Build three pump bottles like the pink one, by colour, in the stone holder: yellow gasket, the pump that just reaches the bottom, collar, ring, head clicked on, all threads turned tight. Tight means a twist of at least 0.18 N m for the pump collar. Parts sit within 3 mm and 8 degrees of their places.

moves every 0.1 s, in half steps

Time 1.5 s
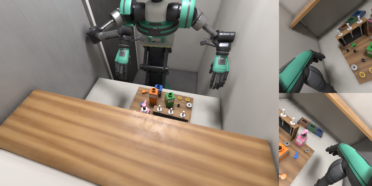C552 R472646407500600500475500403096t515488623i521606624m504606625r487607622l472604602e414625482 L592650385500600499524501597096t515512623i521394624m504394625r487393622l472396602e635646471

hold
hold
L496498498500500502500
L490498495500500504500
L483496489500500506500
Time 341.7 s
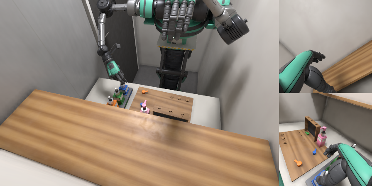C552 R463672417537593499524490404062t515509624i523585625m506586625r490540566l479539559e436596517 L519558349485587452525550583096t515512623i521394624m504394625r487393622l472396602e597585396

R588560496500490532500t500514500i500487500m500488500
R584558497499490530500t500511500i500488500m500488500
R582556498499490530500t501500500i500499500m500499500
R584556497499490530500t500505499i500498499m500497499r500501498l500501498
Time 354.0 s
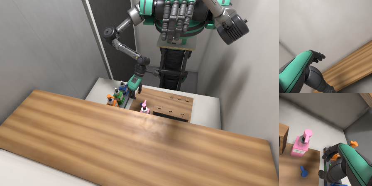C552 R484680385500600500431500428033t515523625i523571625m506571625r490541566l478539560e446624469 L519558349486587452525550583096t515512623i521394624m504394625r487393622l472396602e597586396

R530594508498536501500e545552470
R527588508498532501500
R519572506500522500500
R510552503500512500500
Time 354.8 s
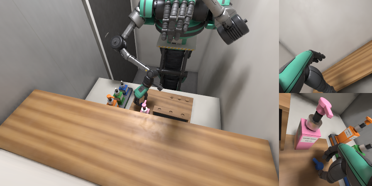C552 R490701387500600499416499446033t515523625i523571625m506571625r490541566l478539560e456636464 L519558349485587452525550583096t515512623i521394624m504394625r487393622l472396602e597585396

R500508500
R500518500
R500522500
R502520499
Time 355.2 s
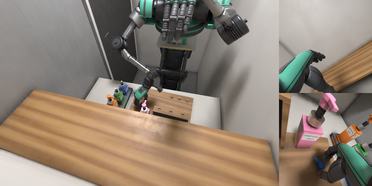C552 R490705387500600499416499446033t515523625i523571625m506571625r490541566l478539560e457637464 L519558349485587452525550583096t515512623i521394624m504394625r487393622l472396602e597585396

R502516499
R500512500
R500506500
hold
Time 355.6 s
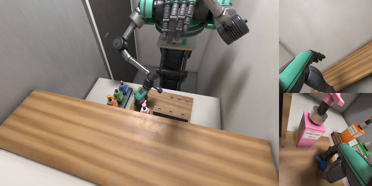C552 R490707387500600499416499446033t515523625i523571625m506571625r490541566l478539560e458638464 L519558349485587452525550583096t515512623i521394624m504394625r487393622l472396602e597585396

hold
R500500500t500503500i500498500m500497500
Rt500506500i500496500m500495500
Ri500496500
Rt500505500i500496500m500495500
Rt500505500i500495500m500495500
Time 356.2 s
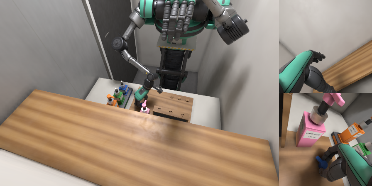C552 R490707387500600499416499446023t515528625i523567625m506566625r490541566l478539560e458638464 L519558349485587452525550583096t515512623i521394624m504394625r487393622l472396602e597585396

Rm500495500
Rt499500500i500495500m500501500
Rt500503499i500499500m500498499
Rt500508498i500499499m500496498r500500499l501500499
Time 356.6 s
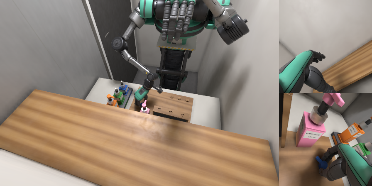C552 R490707387500600499416499446021t515528625i524563626m507565626r490541566l478539560e458638464 L519558349485587452525550583096t515512623i521394624m504394625r487393622l472396602e597585396

Rt501511497i500498499m500495498r500500497l501500497
Rt501508498
R500494500r500500497
R500488500i499497499r500500497l500500498
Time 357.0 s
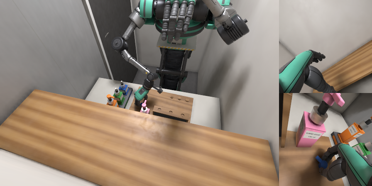C552 R490707387500600499416499446019t516530625i524564625m507564625r490540564l479539557e458638464 L519558349485587452525550583096t515512623i521394624m504394625r487393622l472396602e597585396

R500482500l500500498
R501478502r500500497l500500498
R500474500e494486495
R500474500r500501498l500501498
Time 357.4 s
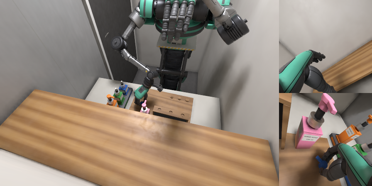C552 R490703387500600499416499446019t516530625i524564625m507564625r490540560l479539555e457636464 L519558349485587452525550583096t515512623i521394624m504394625r487393622l472396602e597585396

R500484500
hold
R500498500
hold
R498496501
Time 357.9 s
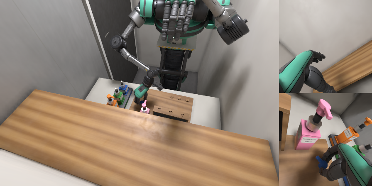C552 R490701387500600499416499446019t516530625i524564625m507564625r490541559l479540553e456635464 L519558349485587452525550583096t515512623i521394624m504394625r487393622l472396602e597585396

R491482509501494502500
R482466516500486500500
R471456525500476500500
R463456534502470499500
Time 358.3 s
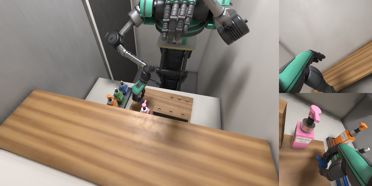C552 R486694390499600500423499436019t516530625i524564625m507564625r490541559l479540553e451631468 L519558349485587452525550583096t515512623i521394624m504394625r487393622l472396602e597585396

R459456539502466499500
R459458539500464497500
R458456537499464498500
R458456537500464500500
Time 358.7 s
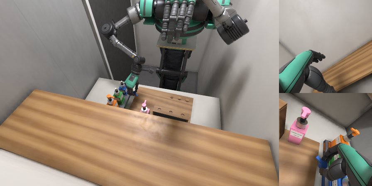C552 R478686397500600500439500421019t516530625i524564625m507564625r490541559l479540553e440621483 L519558349485587452525550583096t515512623i521394624m504394625r487393622l472396602e597585396

R458456537502466499500
R458456537502466499500t500508498r499501499
R456456538500464497500
R457456540500464497500l500501499
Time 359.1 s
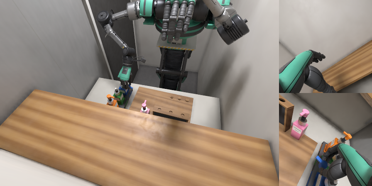C552 R468676406501600501464501407019t516530625i524564625m507564625r490542558l478541553e435609499 L519558349485587452525550583096t515512623i521394624m504394625r487393622l472396602e597585396

R457456540500464500500t500509498m499495499r500501499
R458456537500464500500i500496499
R461460535502466499500t500510497r500501498l500500499
R464468533502470499500m500494498
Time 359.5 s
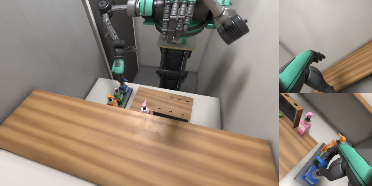C552 R460667414501600501487501401018t515530624i524563625m506564626r490543557l478541552e435598514 L519558349485587452525550583096t515512623i521394624m504394625r487393622l472396602e597585396

R471484525502476499500i499496499
R480498517502482499500t501509498
R490504510
R495502503500498500500
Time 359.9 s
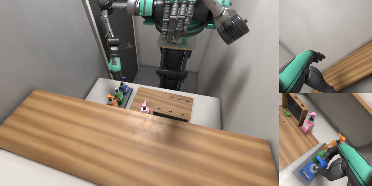C552 R456666417501600502498502400019t516530625i524563625m506564626r490543556l478541551e436594519 L519558349485587452525550583096t515512623i521394624m504394625r487393622l472396602e597585396

hold
hold
R502510499
R502522499500498500500
R502524499
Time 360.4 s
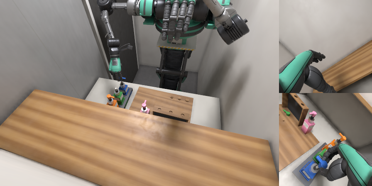C552 R456669417501600502498502400019t516530625i524563625m506564626r490543556l478541551e436594519 L519558349485587452525550583096t515512623i521394624m504394625r487393622l472396602e597585396

R500518500
R500516500
R500516500
R500512500
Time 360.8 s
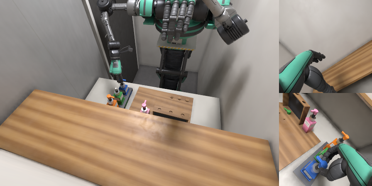C552 R456672417501600502498502400019t516530625i524563625m506564626r490543556l478541551e436595518 L519558349485587452525550583096t515512623i521394624m504394625r487393622l472396602e597585396

hold
R501502502
hold
R500504500t500513496i499495498m500493497
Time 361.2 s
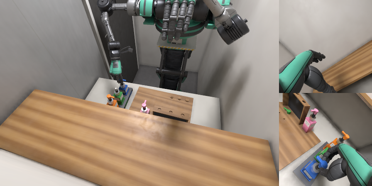C552 R456673417501600502498502400018t516530625i524563625m506564626r490543556l478541551e436595518 L519558349485587452525550583096t515512623i521394624m504394625r487393622l472396602e597585396

R500508500t501523492i498490497m500488495r500500501l501500501
R501514502t503534485i498485494m499483492
R501518502i498485495l501500500
R500522503r500500499
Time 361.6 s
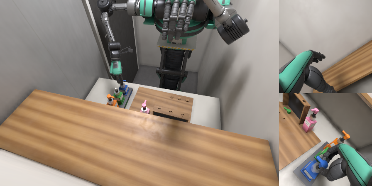C552 R456674417501600501498501400016t515531624i524562624m506563625r490543557l479541552e436596517 L519558349485587452525550583096t515512623i521394624m504394625r487393622l472396602e597585396

R498526501
R498530501
R498534501
R498532501
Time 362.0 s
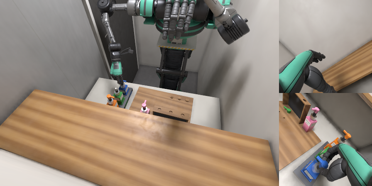C552 R456675417501600501499501400016t515530624i524561624m506562624r490543556l479541551e436596517 L520558350485586452525550583096t515512623i521394624m504394625r487393622l472396602e597585396

hold
R497530502
R497530502
hold
hold
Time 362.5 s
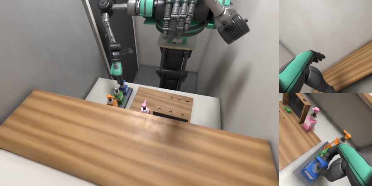C552 R457676417500600500499500400016t515530624i524561624m506562624r490543556l479541551e436596517 L520558350485586452525550583096t515512623i521394624m504394625r487393622l472396602e597585396

R497516502
R497504502t503527490i498490497m500489496
R497504502t501509498i499496499m500496499
Rt500499500i500500499m500500499
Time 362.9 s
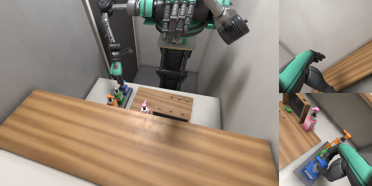C552 R456675417501600501499501400018t516529624i524562625m506563624r490543556l479541551e436596517 L519558349485587452525550583096t515512623i521394624m504394625r487393622l472396602e597585396

Rt500499500i500501500m500501500
Rt500499500i500502500m500502500
Rt500498500i500502500m500502500
Rt500494499i500506500m500506500r500499501l500499501
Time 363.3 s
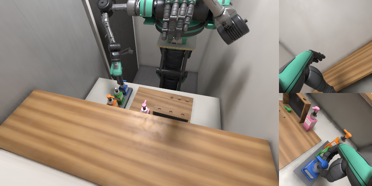C552 R456676417501600502499502400023t515527624i524564624m506565624r490543556l479541551e436596517 L519558349485587452525550583096t515512623i521394624m504394625r487393622l472396602e597585396

Rt500493500i500508501m500507501r500498504l500499504
Rt500496500r500499504l500499503
Ri500503501m500502501r500497504l501499506
R500498500r500499505
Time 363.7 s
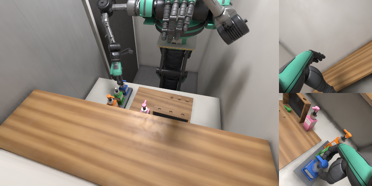C552 R456676417501600502498502400035t515521624i524572626m506571625r490540561l479539557e436596517 L519558349485587452525550583096t515512623i521394624m504394625r487393622l472396602e597585396

R500492500m501500500
R500486500r500501503l500500502
R502480499
R502476499r500500502
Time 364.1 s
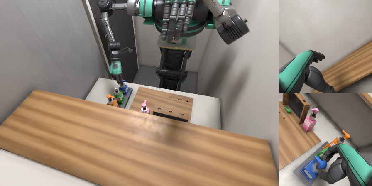C552 R456673417501600502498502400035t515522624i524571626m507571625r490540565l479539559e436595518 L519558349485587452525550583096t515512623i521394624m504394625r487393622l472396602e597585396

R500476500r500500501
R500480500
R500488500
hold
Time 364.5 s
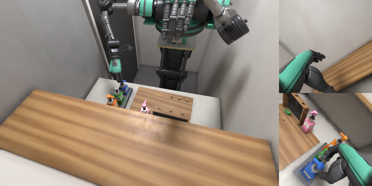C552 R456670417501600502498502400035t515522624i524571626m507571625r490540566l479539560e436594519 L519558349485587452525550583096t515512623i521394624m504394625r487393622l472396602e597585396

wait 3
R500498500
Re501508504 L501498502e497502500
Re502516506 Le493504500
R501500502e503522508 L500498500e490510500
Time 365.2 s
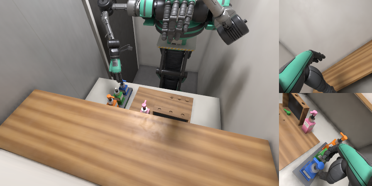C552 R456670417501600502498502400035t515522624i524571626m507571625r490540566l479539560e436596519 L519558349486587452525550583096t515512623i521394624m504394625r487393622l472396602e596586396

Re503524510 Le488508501
Re504526509 Le487510502
Re503528508 Le487512502
Re503528508 Le488512501
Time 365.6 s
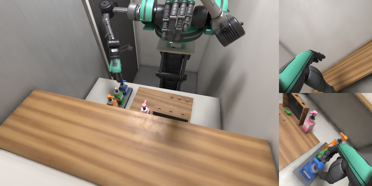C552 R456670417501600502498502400035t515522624i524571626m507571625r490540566l479539560e437601521 L519558349486587452525550583096t515512623i521394624m504394625r487393622l472396602e594588396

R499496498e503524508 L500496500e491508501
R500500500e502520503 L500502500e493510500
R501502502e501514502 Le494508502
R500500500
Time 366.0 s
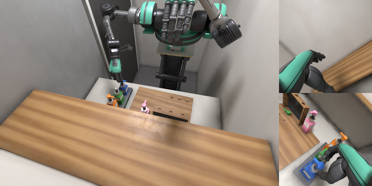C552 R456669417501600502498502400035t515522624i524571626m507571625r490540566l479539560e437605522 L519558349486587452525550583096t515512623i521394624m504394625r487393622l472396602e592590397

hold
hold
hold
hold
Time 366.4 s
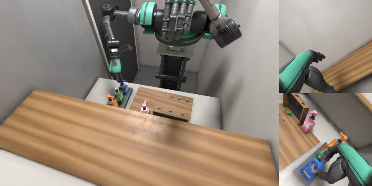C552 R456669417501600502498502400035t515522624i524571626m507571625r490540566l479539560e437605522 L519558349485587452525550583096t515512623i521394624m504394625r487393622l472396602e592590397

R521500488498504501500t500498500i500502500m500502500
R543500477498508501500t500493500i500508500m500508500
R566512465497510500500t500487500i500513500m500513500
R579526456496512501500t500485500i500515500m500515500
